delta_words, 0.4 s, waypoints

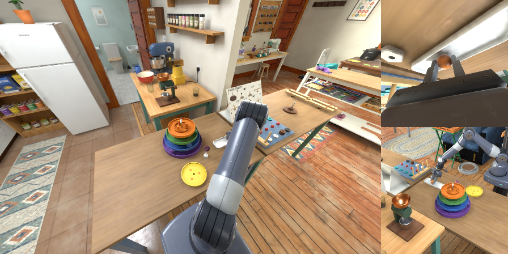R 304 720 671, -7 87 49, -99 0 -13, 35. Base. Head -30 42. Camera 749, 0 67 74, 100 0 0

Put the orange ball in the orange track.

R up 4 close 5 B500500500
